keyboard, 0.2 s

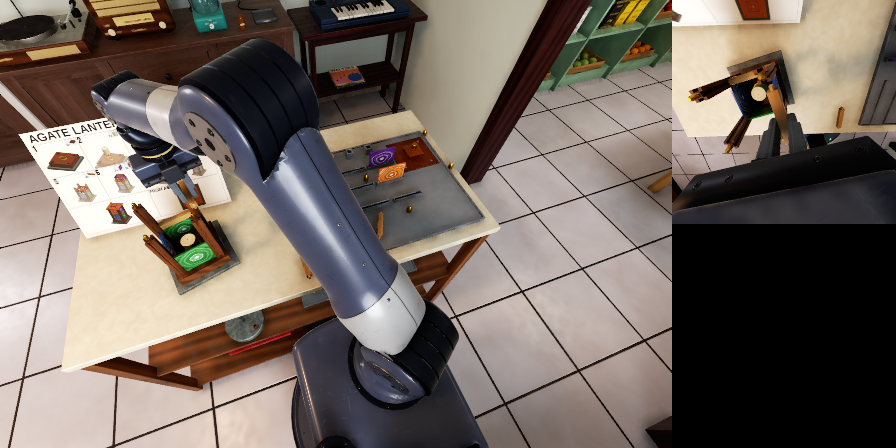R -323 509 410, 2 100 -3, 82 0 57, 13. Base. Camera 757, 0 84 55, 100 0 0

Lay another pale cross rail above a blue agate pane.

> a11 r3 s1 e1 x13
